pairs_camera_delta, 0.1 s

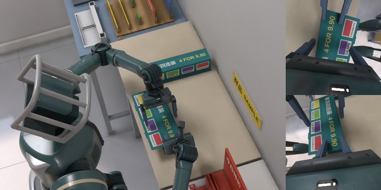R 116 161 1761, -18 -21 96, 95 -28 11, 40. L 72 94 1799, 18 84 51, -95 28 -11, 110. Base. Camera 1594, -10 -59 -80

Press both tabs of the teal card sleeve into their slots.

R: position x=+0 y=+5 z=+5 rotation rx=-1.0 ry=-0.3 rz=+0.4 | L: position x=+6 y=-3 z=+2 rotation rx=+0.6 ry=+0.3 rz=-0.4 | base forward=+0 left=+0 turn_left=+0.0
